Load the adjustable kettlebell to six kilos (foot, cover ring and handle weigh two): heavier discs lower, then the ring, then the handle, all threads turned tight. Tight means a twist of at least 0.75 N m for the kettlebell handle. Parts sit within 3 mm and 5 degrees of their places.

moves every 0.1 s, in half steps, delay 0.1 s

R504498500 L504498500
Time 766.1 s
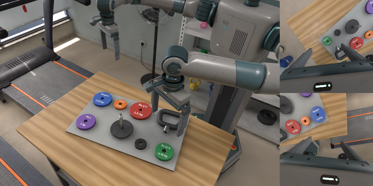C543 R457655496500600500442500581128e490599574 L522651370500600500441500581128e607592361

B504497504
B514489514
B526479526
B536472536
B540470539
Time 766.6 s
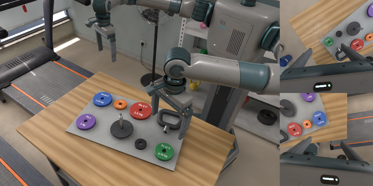C543 R450654487500600500437500578128e481600569 L522650365500600500437500578128e606592360

B539471537
B530477529
B516487517
hold
hold
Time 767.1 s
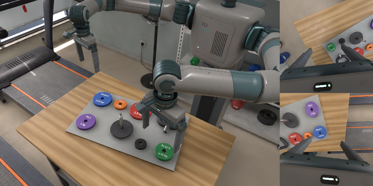C543 R433656468501600500430500572128e454599551 L516651354501600500430500571128e603592357

hold
R496502498
hold
hold
hold
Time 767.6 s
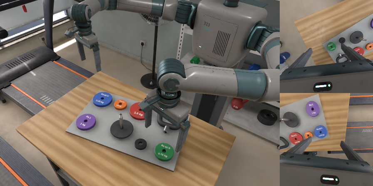C543 R434656468500600500430500572128e455600551 L517651354500600500430500571128e602592357

hold
hold
hold
hold
hold
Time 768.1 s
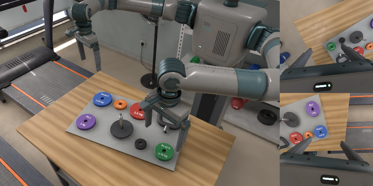C543 R434655469500600500430500572128e455599551 L517651354500600500430500571128e602592357

hold
R506498500 L506498500
R516502495 L515498493
R533512488 L525498484
R562528473 L547498465
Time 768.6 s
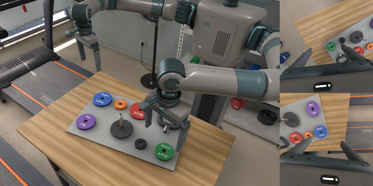C543 R435656468500600500430500572128e455599551 L518651354500600500430500571128e603592357

R591542459 L570498449
R620554447 L593498431
R637562440 L610498418
R645568437e497520432 L621498413
R649570437e500524422 L623498411e600510475
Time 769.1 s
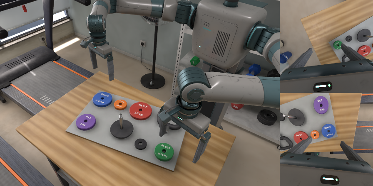C543 R456666458500600500430500572128e454603543 L534651341500600500430500571128e619593351

R649572437e501526412 L617498414e592508481
R649570437e503532402 L604498424e579506486
R649572437e506536392 L583500440e559502492
R645574439e513540387 L559500458e536506495
R633582444 L536498477e518504497
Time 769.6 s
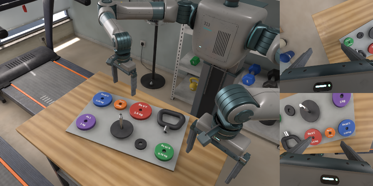C543 R483680446500600501430499572128e454609525 L552651326500600500430500572128e634594348

R612594452 Le504504498
R583606466
R554610480
R529598490
R514578499
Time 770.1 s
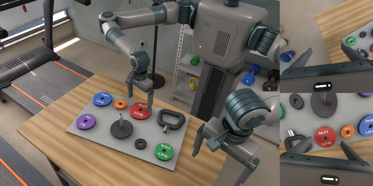C543 R499699439500600501430499572128e457620512 L555651325500600500430500571128e636595348

R506548500
hold
hold
hold
hold
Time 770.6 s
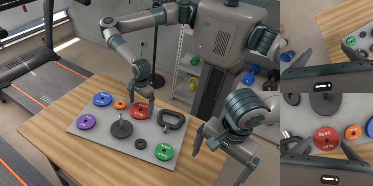C543 R499705438500600500430500572128e458624511 L555651325500600500430500571128e636594348

hold
hold
hold
R502496504 L502496504
hold
hold
L500496504
L500496504
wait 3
R498502502
R498506502
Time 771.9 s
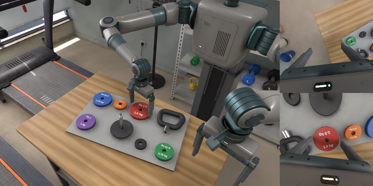C543 R499705439500600500430500572128e458624511 L554651325500600500430500571128e636594348

R498510502
R500512502
R500514502
R500514502
R500514502
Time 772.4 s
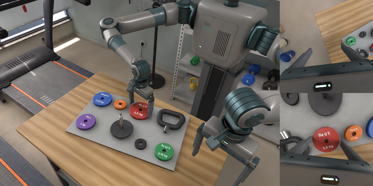C543 R499708438500600500430500572128e458625511 L554651325500600500430500571128e636594348

R500514502
R502516502
R502514502
hold
R500504502
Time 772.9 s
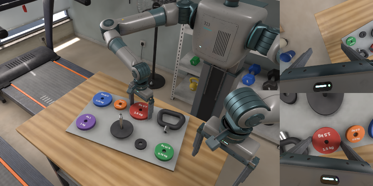C543 R499710438500600500430500572128e458627511 L554651325500600500430500571128e636594348

hold
hold
hold
R500498504500500502460
R500498504500500502460
R500498504500500500490
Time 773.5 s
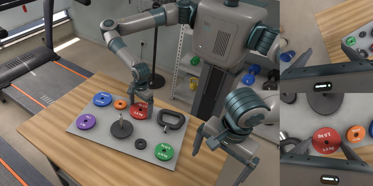C543 R499711438500600500430500572122e458627511 L554651325500600500430500571128e636594348

R500498504500500500490
R500498504500500500490
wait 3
R502498502
hold
hold
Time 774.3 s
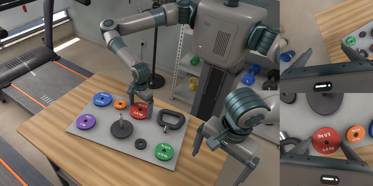C543 R499711439500600500430500572123e458627512 L554651325500600500430500571128e636594348

R502482502
R502462502
R502422502
R500380498
R495338490e494406494
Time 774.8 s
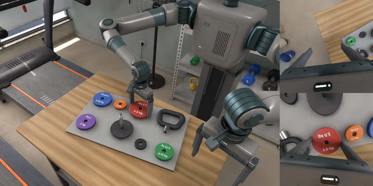C543 R499704439500600500430500572123e457623512 L554651325500600500430500571128e636594348

R486326477e499402488
R464338447e506412472
R442366417e516430451
R426406394e523452434
R418440384e528474424
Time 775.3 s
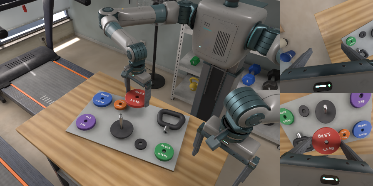C543 R491678428501600501430500571123e458608507 L554651325500600500430500571128e636594348

R418470384e532492416
R422486390e534500418
R434494411e531502430
R451496434e526500446
R471494462
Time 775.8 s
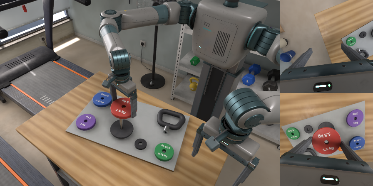C543 R477677409501600501430500572123e464608493 L554651325500600500430500571128e636594348

hold
hold
hold
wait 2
R502500502
R502512502
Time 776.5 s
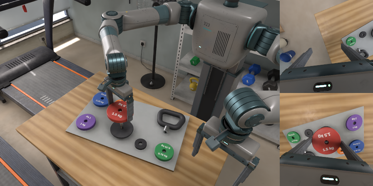C543 R475677406500600500430500572123e465608491 L554651325500600500430500571128e636594348

R502528502
R502538502
R502546504
R502552504
R502564504
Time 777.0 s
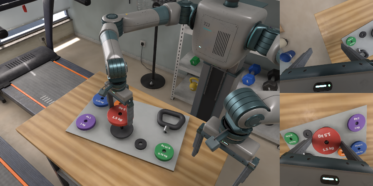C543 R475685406500600500430500572123e465613491 L554651325500600500430500571128e636594348

R502580504
R502584504
R502576502
R502554502
R502532502
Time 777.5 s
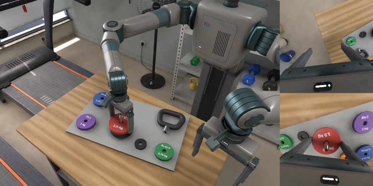C543 R476701406500600500430500572123e466622490 L554651325500600500430500571128e636594348

hold
hold
hold
hold
R502500504500500502510
hold
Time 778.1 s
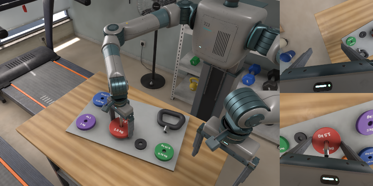C543 R476705406500600500430500572123e466624490 L554651325500600500430500571128e636594348

hold
hold
R500494504
R500478504
R500444504
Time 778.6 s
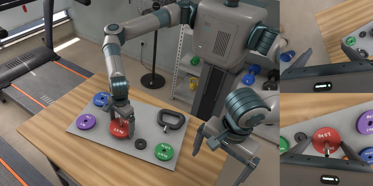C543 R476705406499600500430499572128e466624490 L555651325500600500430500571128e636594348

R500406504
R500370504
R497346508
R486352531
R463380569
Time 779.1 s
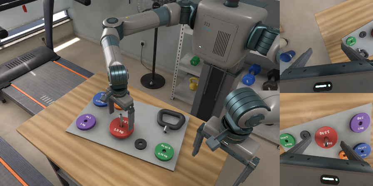C543 R475685406499600500430500572128e464611492 L555651325500600500430500571128e636594348

R440426608e458462601
R422472633500504498500e452486627
R417512644500506498500e456504637
R417544644500510498500
R419566642502514498500
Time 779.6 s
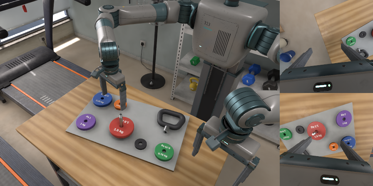C543 R463675426499600499431500573128e456607515 L554651325500600500430500571128e636594348

R421576639502516500500
R424582635502516500500
R428588629500516500500
R440588610500514500500
R454588585500510500500
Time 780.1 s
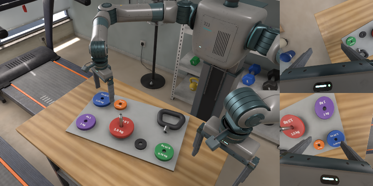C543 R449690452500600500439500579128e453615539 L554651325500600500430500571128e636595348

R472580554
R484568531
R495550514
R497530508
hold
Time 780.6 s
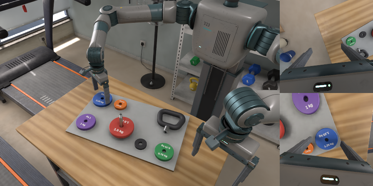C543 R444704461500600500442500581128e454621544 L554651325500600500430500571128e636595348

R502504502
hold
hold
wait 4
R502498500500502500500
hold
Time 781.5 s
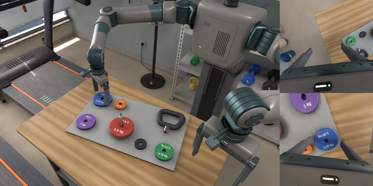C543 R444706461500600500442500581128e454622544 L554651325500600500430500571128e636595348

hold
hold
R504508500
R504520500
R504528500
R502528502
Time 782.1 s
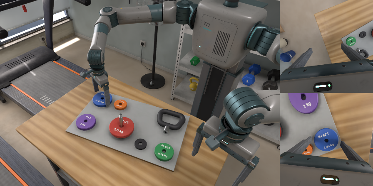C543 R444707460500600500442500582128e454623544 L554651325500600500430500571128e636595348

R502520502
R502510502500500500460e501502492
R502504500500500500460e499496488
R502500500500500500460e499494488
R502498500500500500490e499498490
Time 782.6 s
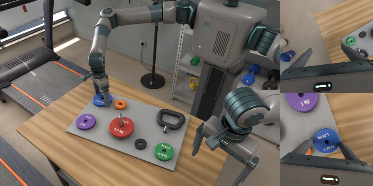C543 R444711461500600500442500582110e454623543 L554651325500600500430500571128e636595348

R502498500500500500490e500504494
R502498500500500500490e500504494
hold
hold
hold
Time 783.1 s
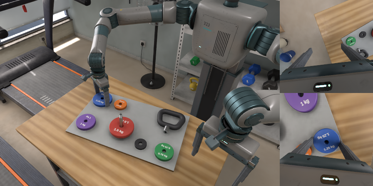C543 R444711461500600500442500582110e454623543 L554651325500600500430500571128e636595348

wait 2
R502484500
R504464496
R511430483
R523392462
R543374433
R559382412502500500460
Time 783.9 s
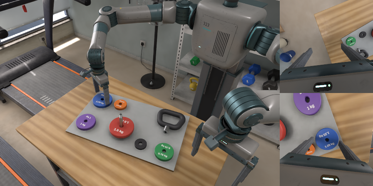C543 R447698456500600499442501582112e453618541 L554650325500600500430500571128e636594348

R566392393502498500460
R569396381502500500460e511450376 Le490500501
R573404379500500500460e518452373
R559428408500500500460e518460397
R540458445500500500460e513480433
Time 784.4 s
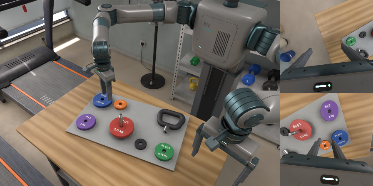C543 R458681436500600500442500582034e454611524 L554651325500600500430500571128e636594348

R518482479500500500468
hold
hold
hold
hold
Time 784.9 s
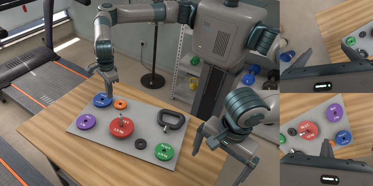C543 R461678432500600500442500582000e456608517 L554651325500600500430500571128e636594348

R495496514500500500540
R484496531500500500540
R463500563500500500540
R443508594500500500540
R429526617500500500540
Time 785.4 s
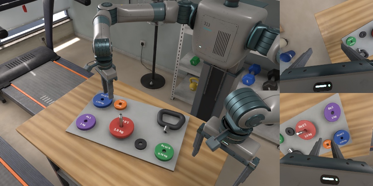C543 R457678438500600500442500582068e455608524 L555651325500600500430500571128e636594348

R426544625500500500540
R436570609500500500540
R452590585500500500520
R470606554e501546540
R484614529e503550516
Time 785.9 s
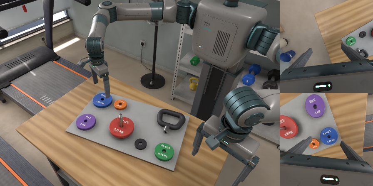C543 R445691457500600500442500582128e453615542 L554651325500600500430500571128e636594348

R493600514e502542498
R500578506
R502548504
hold
hold
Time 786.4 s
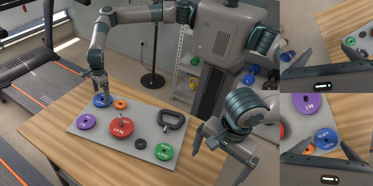C543 R444705459500600500442500582128e454621542 L554651325500600500430500571128e636594348

hold
hold
R502510500
R504520500
R504528502
R504528502
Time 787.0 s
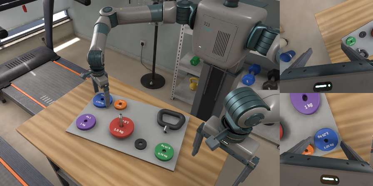C543 R444707459500600500442500582128e454622542 L554651325500600500430500571128e636594348

R504520502
R502510502498500500460
R502502500498500500460
R502500502498500500460
R500500502500500500490
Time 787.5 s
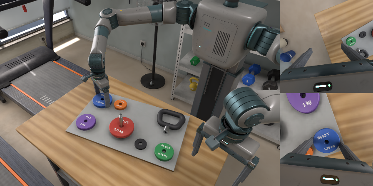C543 R445711459500600500442500582110e454624542 L554651325500600500430500571128e636594348

R500500502500500500490
R500500502498500500490
hold
hold
hold
hold
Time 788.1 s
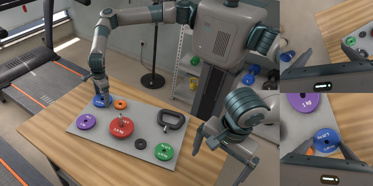C543 R445711459500600500442500582110e454624542 L554651325500600500430500571128e636594348

hold
R502484502
R504464500
R507424492500500500500
R514384479
R532364448
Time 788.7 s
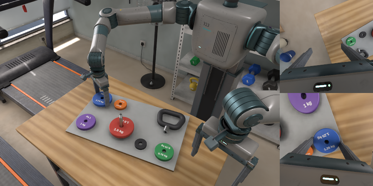C543 R445704458501600500442500582110e454621542 L554651325500600500430500571128e636594348

R554360420
R568370391e502442394
R575380377e509448376
R580396370e518450363
R582412370e524460361
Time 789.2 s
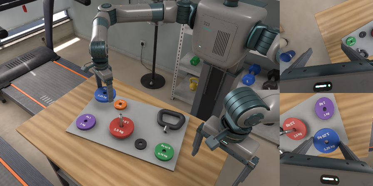C543 R456682440500600500442500582110e454611525 L554651325500600500430500571128e636593348

R584436372e533470360
R580458374e538484362
R579480380e544492367
R573494385e547500375
R561498404e544500395
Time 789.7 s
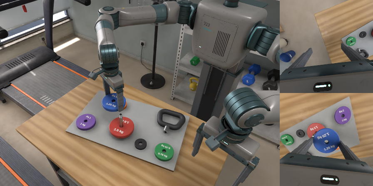C543 R470676416501600500442500582110e461607501 L554651325500600500430500571128e636594348

R547498429
R529496460
hold
hold
hold
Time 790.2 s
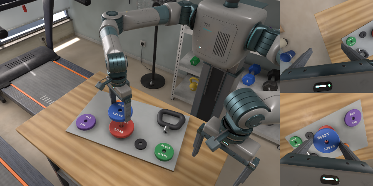C543 R476677406500600500442500582110e465608491 L554651325500600500430500571128e636594348

hold
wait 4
R502488506
hold
hold
hold
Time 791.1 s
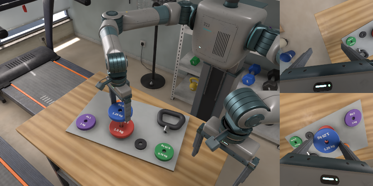C543 R476677406500600500442500582110e465608491 L554651325500600500430500571128e636594348

hold
R500500504
R500512504
R500526504500500502500
R500536504
R502540504
R504546504
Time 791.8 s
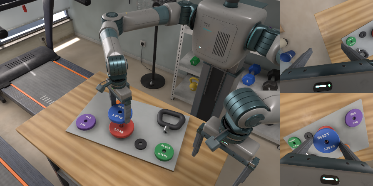C543 R476682406500600500442500582110e465611491 L554651325500600500430500571128e636594348

R502554504
R502564504
R500570504
R502562502
R502544504
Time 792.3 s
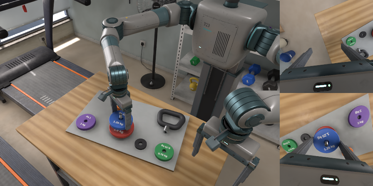C543 R476695406500600500442500582110e465618491 L554651325500600500430500571128e636594348

R502526502
R502510504
hold
hold
hold
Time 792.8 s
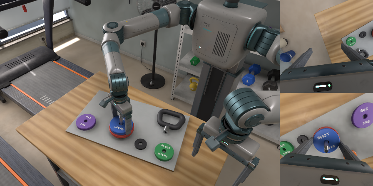C543 R476701406500600500442500582110e465621491 L554651325500600500430500571128e636594348

R502498502500500500515
hold
hold
R500504504
R500496504
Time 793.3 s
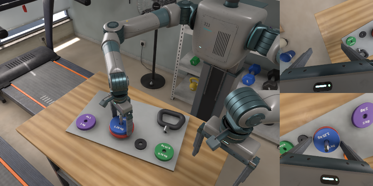C543 R476700406500600500442500582125e465621491 L555651325500600500430500571128e636594348

R500482504
R500452504
R500416504
R504384500
R510360497
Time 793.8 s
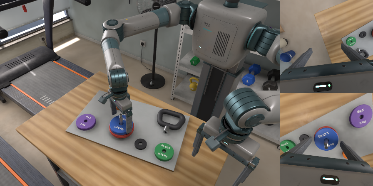C543 R476691406500600500442500582125e465616491 L554651325500600500430500571128e636594348

R533370482
R569402461
R601452443500500500483
R622500429
R628534423
